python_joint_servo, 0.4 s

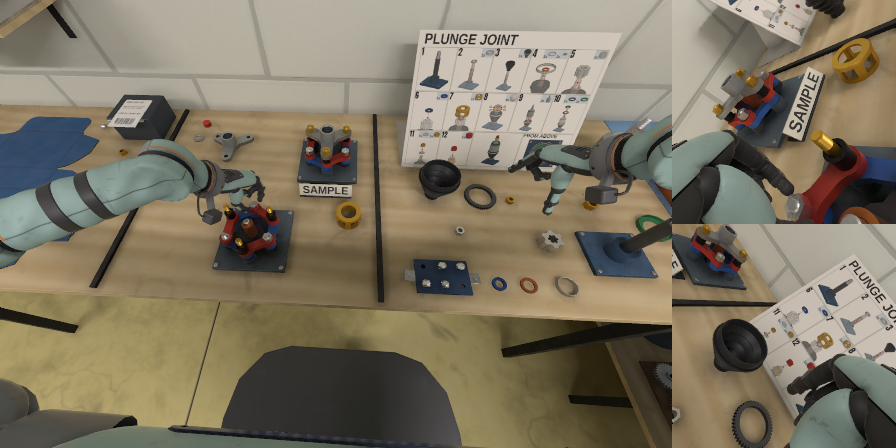R joints 66 100 -67 124 88 -47 44, 460 -322 163, 0 0 -100, 94 34 0, 59, tips 12 -9 104, 13 89 104, 5 36 66. L joints 43 69 -45 120 74 -63 42, 466 208 69, 0 0 -100, -82 58 0, 14, tips 13 -21 104, 13 -58 105, 6 -36 62. Torso joints 233. Base. Camera 138 4 542, 52 4 -86, 6 -100 -1
right.servo_j([1.145, 1.745, -1.164, 2.164, 1.533, -0.817, 0.770])
right.gripper.move(0.059)
right.move_thumb(0.012, -0.009, 0.104)
right.move_index(0.013, 0.089, 0.104)
right.move_middle(0.005, 0.036, 0.066)
left.servo_j([0.745, 1.205, -0.793, 2.091, 1.285, -1.093, 0.732])
left.gripper.move(0.014)
left.move_thumb(0.013, -0.021, 0.104)
left.move_index(0.013, -0.058, 0.105)
left.move_middle(0.006, -0.036, 0.062)
torso.move(0.233)
base.move(0.000, 0.000, 0.000)

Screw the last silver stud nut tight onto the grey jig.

right.servo_j([1.132, 1.721, -1.169, 2.157, 1.531, -0.793, 0.715])
right.gripper.move(0.050)
right.move_thumb(0.012, 0.000, 0.104)
right.move_index(0.012, 0.080, 0.105)
right.move_middle(0.005, 0.036, 0.062)
left.servo_j([0.765, 1.224, -0.786, 2.105, 1.319, -1.109, 0.740])
left.move_middle(0.005, -0.036, 0.063)
